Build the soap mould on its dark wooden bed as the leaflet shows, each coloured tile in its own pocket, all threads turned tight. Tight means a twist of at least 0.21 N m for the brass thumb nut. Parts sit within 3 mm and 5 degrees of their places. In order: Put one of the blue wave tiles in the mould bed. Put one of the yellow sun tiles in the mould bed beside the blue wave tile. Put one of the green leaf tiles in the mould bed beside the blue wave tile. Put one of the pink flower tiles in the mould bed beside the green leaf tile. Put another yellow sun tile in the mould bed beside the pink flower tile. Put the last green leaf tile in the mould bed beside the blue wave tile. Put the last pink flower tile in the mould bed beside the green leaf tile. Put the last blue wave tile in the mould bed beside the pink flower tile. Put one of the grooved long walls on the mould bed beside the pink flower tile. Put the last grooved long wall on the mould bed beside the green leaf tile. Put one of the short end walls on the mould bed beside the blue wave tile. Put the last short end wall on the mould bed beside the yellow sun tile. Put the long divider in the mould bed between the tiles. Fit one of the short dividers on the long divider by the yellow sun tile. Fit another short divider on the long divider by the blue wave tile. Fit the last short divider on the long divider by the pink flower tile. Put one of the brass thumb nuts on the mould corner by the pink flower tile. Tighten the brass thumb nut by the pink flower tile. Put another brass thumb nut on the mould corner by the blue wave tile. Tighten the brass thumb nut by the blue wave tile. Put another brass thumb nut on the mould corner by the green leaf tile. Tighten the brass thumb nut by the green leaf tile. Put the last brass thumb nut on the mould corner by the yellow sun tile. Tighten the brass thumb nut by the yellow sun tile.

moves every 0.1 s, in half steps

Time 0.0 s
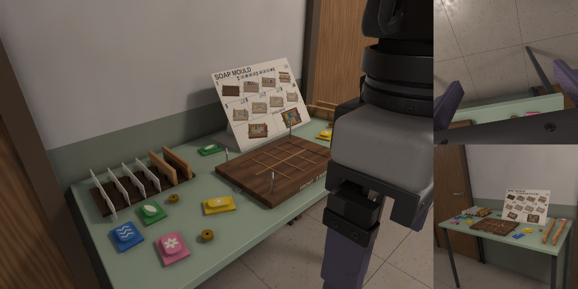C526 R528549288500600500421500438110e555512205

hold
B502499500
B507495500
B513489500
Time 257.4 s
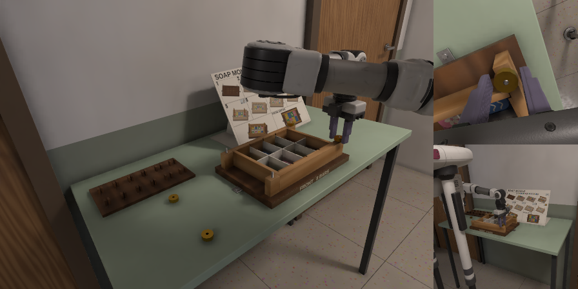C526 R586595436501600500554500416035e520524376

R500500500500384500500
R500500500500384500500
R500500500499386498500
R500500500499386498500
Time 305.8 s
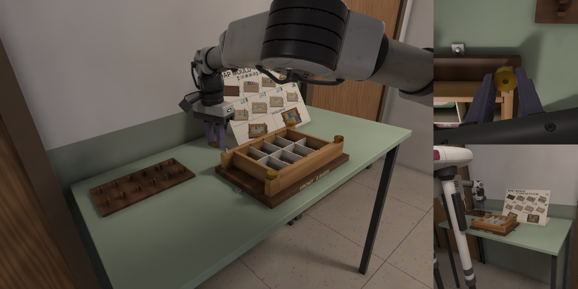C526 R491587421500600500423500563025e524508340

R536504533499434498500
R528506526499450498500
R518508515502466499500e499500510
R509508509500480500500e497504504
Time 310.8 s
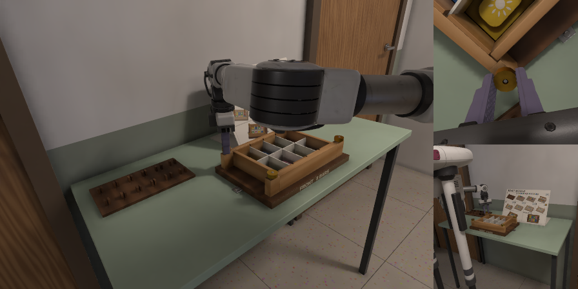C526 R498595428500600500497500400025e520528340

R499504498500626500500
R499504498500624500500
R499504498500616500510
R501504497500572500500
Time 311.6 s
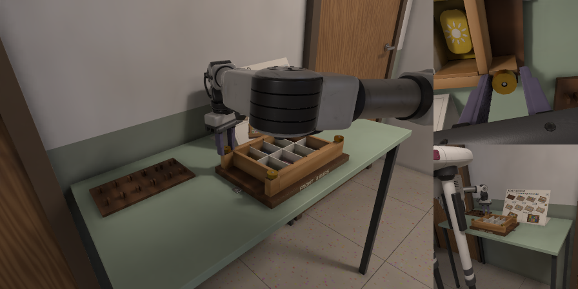C526 R498595427500600500429500430035e520529340

R500500500500378500500
R500500500500378500500
R500498500499376498500
R500498500499376498500
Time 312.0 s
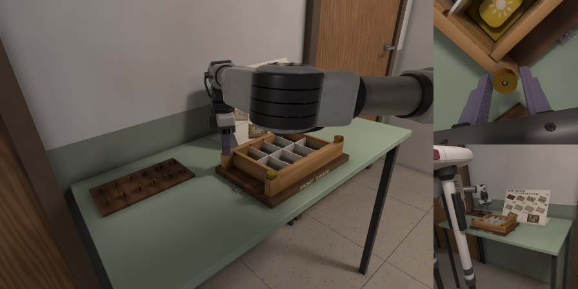C526 R498595427500600500521500402035e520528340

R500500500500376500500
R500502500500376500500
R500500500500376500500
R500500500500376500500
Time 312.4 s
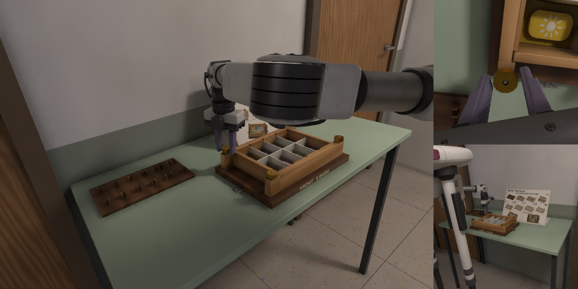C526 R498595427500600500590500456035e520525340

R500500500500376500500
R501500502502378499500
R501498502502378499500
R500500500499376498500
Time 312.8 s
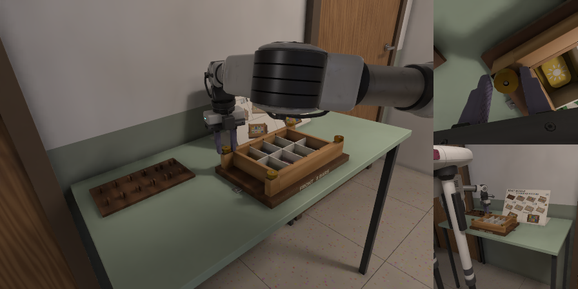C526 R498595427500600501591500542035e521522341

R500500500499376498500
R500500500500376500500e502488504
R500500500500376500500
R500500500500376500500
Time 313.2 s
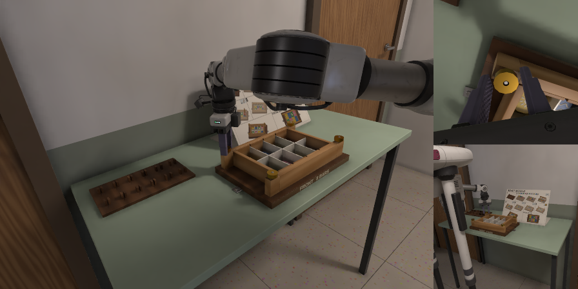C526 R498595427500600500523500597035e521518342

R500500500500376500500
R500500500499378498500
R500500500499378498500
R500500500500376500500
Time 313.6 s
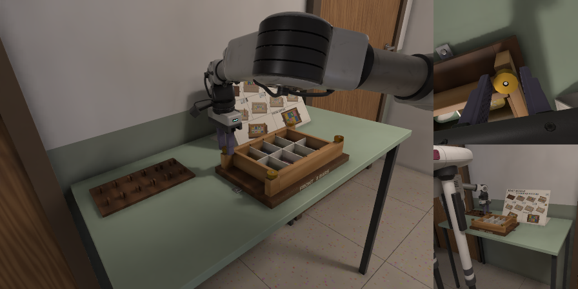C526 R498595427500600500448500585035e522514343

R501500502500382500478
R501498502500410500500
R500500500500442500500
R500500500500472500500
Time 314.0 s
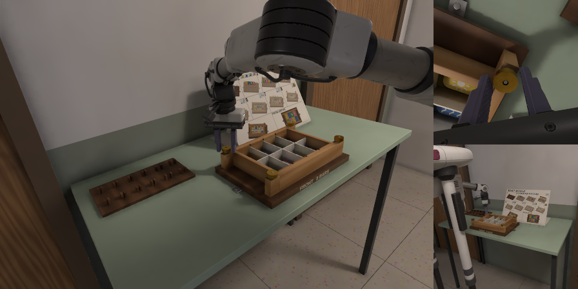C526 R499595427500600500403500524033e523509345

hold
hold
hold
hold
R500498500500522500500
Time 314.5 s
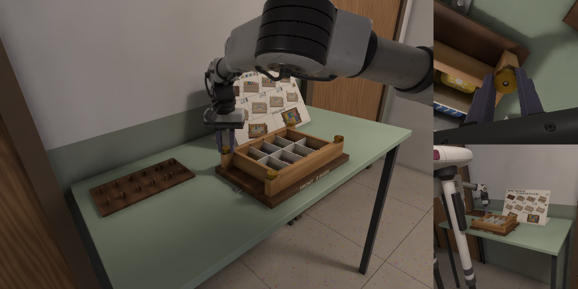C526 R498595427500600500402500520025e523509345

R500498500500548500500e496518493
R500500500500580500500
R500500500500606500500
R500500500500620500500
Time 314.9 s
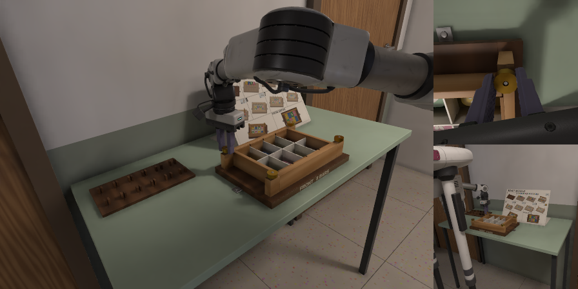C526 R499595427500600500426500567025e522513343

R500500500500624500500
R500500500501624502500
R500500500501624502500
R500500500500622500500
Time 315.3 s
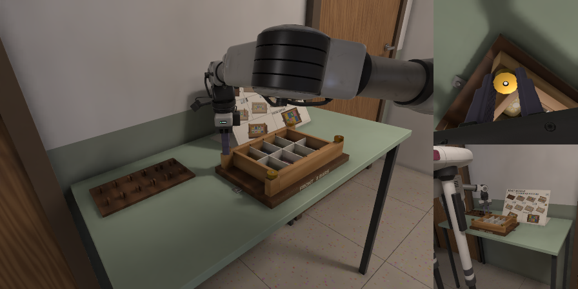C526 R499595427500600500518500598025e521518342

R500500500500622500500
R500500500501624502500
R499500498501624502500
R499500498500624500500
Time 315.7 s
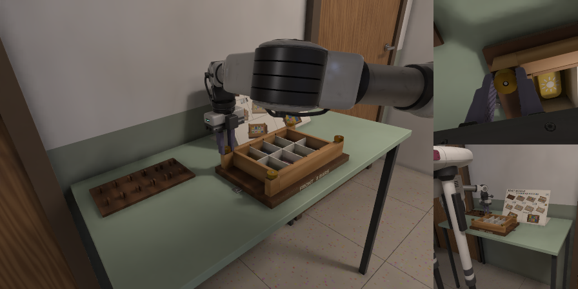C526 R499595428500600500588500548025e521521341

R499500498500624500500
R500500500500624500500
R499500498500622500500
R499500498500622500500
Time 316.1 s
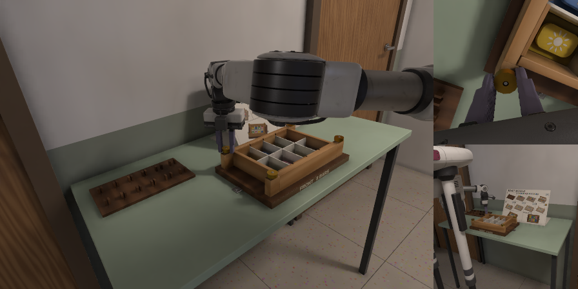C526 R499595428500600500592500462025e520525341

R499500498500624500500
R499500498500624500500
R499500498501624502500
R499500498501624502500
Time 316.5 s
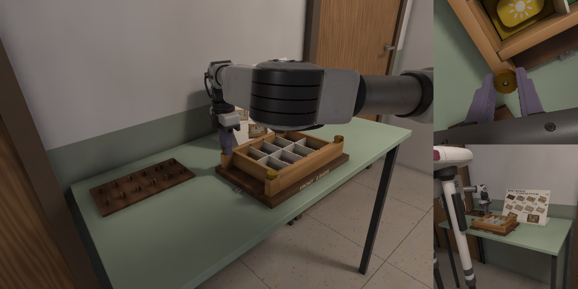C526 R499595428500600500527500404025e520527340

R499500498500624500500
R499500498500622500500
R499500498501622502500
R499500498500624500500
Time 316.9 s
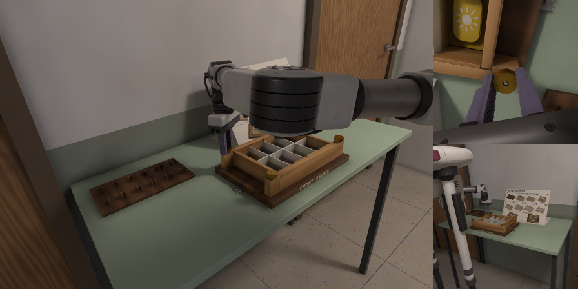C526 R499595428500600500452500412025e520529340

R499500498500616500510
R499500498500572500500
R499500498500516500500
R499500498502452499500
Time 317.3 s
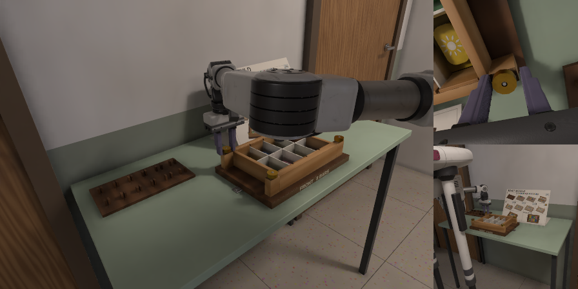C526 R498595427500600500417500445035e520530340

R500500500500404500500
R500500500500380500500
R501500502500376500500
R500500500500376500500e500498500
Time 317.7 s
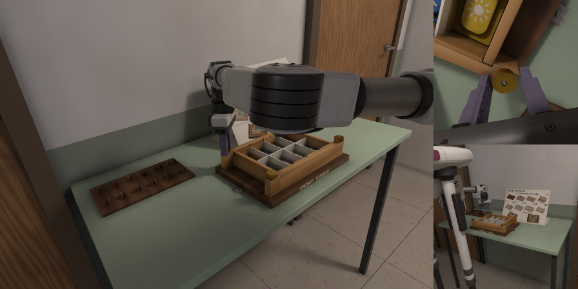C526 R498595427500600500486500401035e520528340

R500500500499378498500
R500500500501378497500
R500500500500376500500
R502500499500376500500
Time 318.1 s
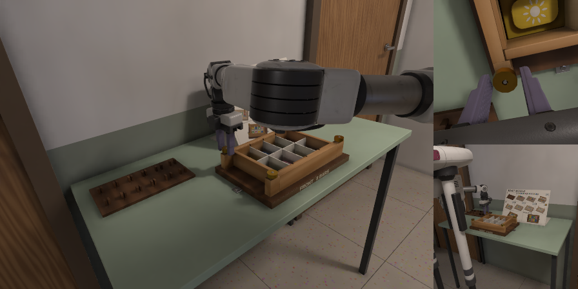C526 R498595427500600500569500427035e520527340

R501500502500376500500
R500500500500376500500
R500500500499376498500
R500500500501376497500
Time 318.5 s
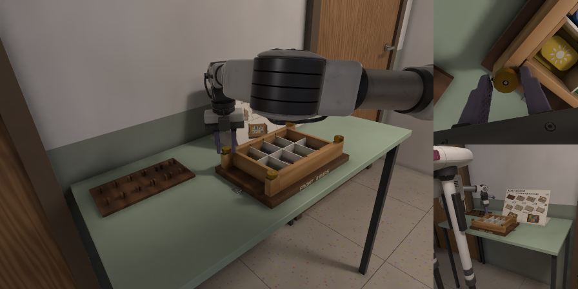C526 R499596427500600500600500498035e520524341

R499500503500376500500
R500500500500378500500
R503500501500378500500
R500498500500376500500e502486504
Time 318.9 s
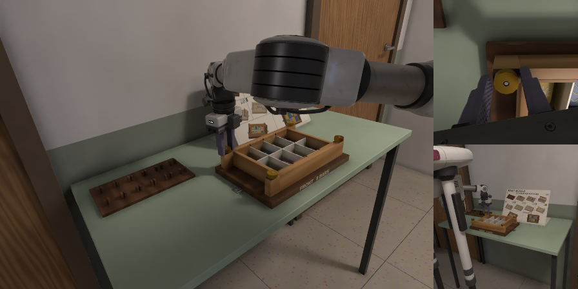C526 R499595427500600500556500583035e521520341

R500498500500376500500
R500500500499376498500
R500500500499376498500
R500500500500378500500
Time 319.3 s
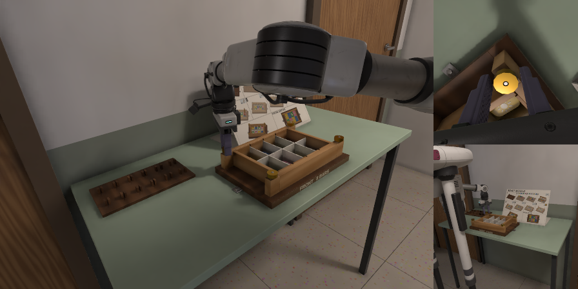C526 R498595427500600500469500595035e521517342

R500500500500378500500
R500500500500376500500
R499500503500382500478e504482507
R500500500499410498500
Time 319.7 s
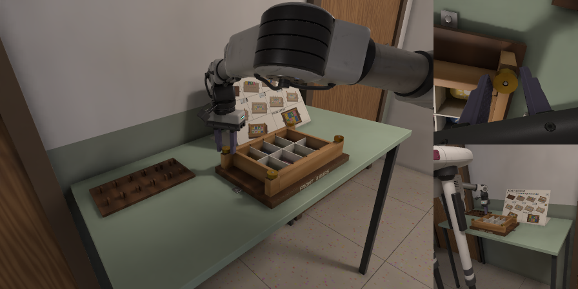C526 R499595428500600500408500539035e522512344

R500500500500442500500
R500500500500472500500
hold
hold
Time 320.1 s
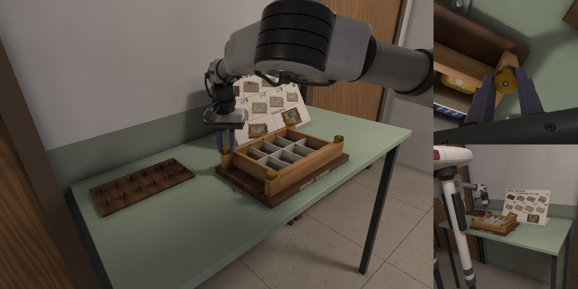C526 R498595427500600500402500522025e523511344

hold
hold
R500500500500522500500
R500500500500548500500
R500500500500580500500
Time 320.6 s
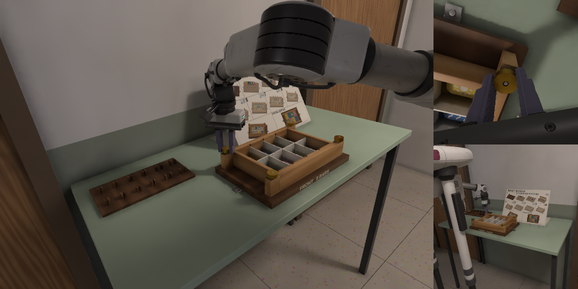C526 R498595427500600500407500538025e522511344

R500500500500606500500
R500500500500620500500
R500500500500622500500
R500500500501624502500
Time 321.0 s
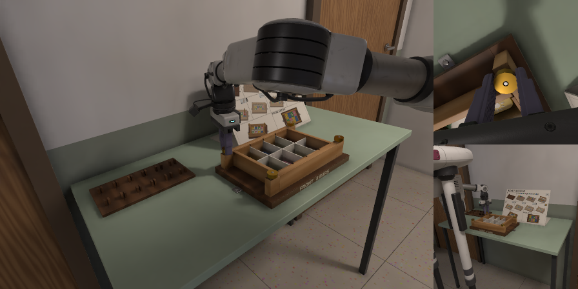C526 R499596427500600500464500593025e521516343

R500500500501624502500
R500500500501624502500
R500500500501624502500
R499500498501624502500
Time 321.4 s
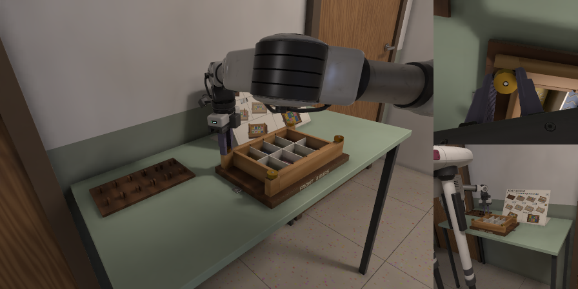C526 R499596428500600500560500580025e521520342

R499500498500622500500
R499500498500622500500
R499500498500624500500
R499500498500624500500
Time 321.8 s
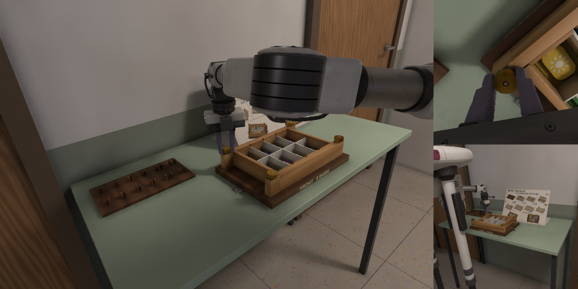C526 R499596428500600500600500503025e520523341

R499500498501624502500
R499500498501624502500
R499500498500622500500
R499500498500622500500
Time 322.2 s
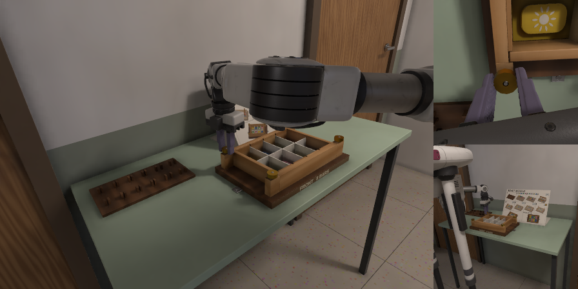C526 R499596428500600500565500424025e520526340

R499500498501624502500
R499500498501624502500
R499500498501624502500
R499500498500624500500
